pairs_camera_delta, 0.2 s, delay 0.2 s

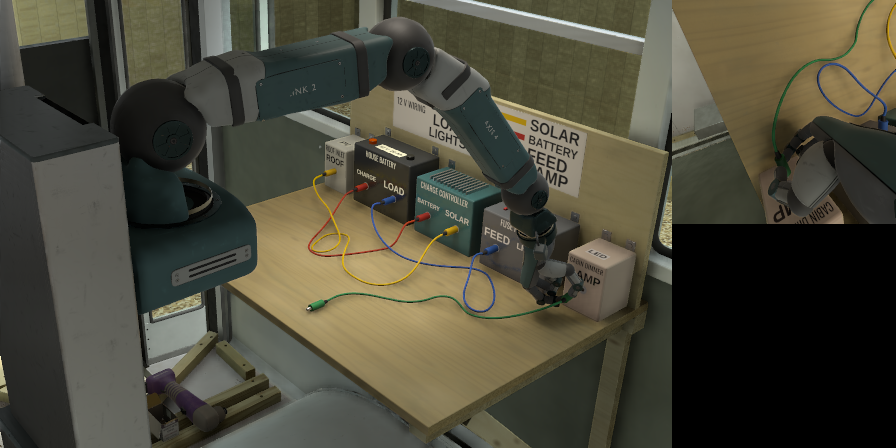R 411 130 1484, 80 58 15, -48 46 75, 3, tips 18 33 107, 19 57 108, 7 46 62. Base. Camera 806, 1 -90 -44

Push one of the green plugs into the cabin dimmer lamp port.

position x=+5 y=-3 z=+3 rotation rx=-0.9 ry=+1.4 rz=+7.0 grip=-3 thumb thumb_x=+0 thumb_y=+6 thumb_z=-3 index index_x=+1 index_y=-8 index_z=-5 middle middle_x=+0 middle_y=+0 middle_z=+0 | base forward=+0 left=+0 turn_left=+0.0
